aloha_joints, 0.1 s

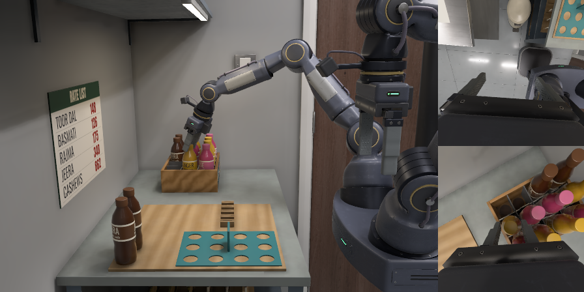R joints 13 35 -6 71 -24 44 14, 621 -436 165, 39 -16 -91, -39 -92 0, 45. L joints -8 -26 -15 104 -27 98 -10, 218 381 336, 0 0 -100, 0 -100 0, 110. Torso joints 536. Base. Camera 437 1048 510, 5 -97 -23, -100 -5 -2
[-0.144, -0.455, -0.268, 1.814, -0.470, 1.714, -0.181, 1.00, 0.233, 0.611, -0.097, 1.241, -0.412, 0.769, 0.252, 0.41, 0.536, 0.000, 0.000, 0.000]

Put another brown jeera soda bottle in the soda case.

[-0.144, -0.455, -0.268, 1.814, -0.470, 1.714, -0.181, 1.00, 0.229, 0.605, -0.095, 1.233, -0.411, 0.785, 0.250, 0.41, 0.536, 0.000, 0.000, 0.000]
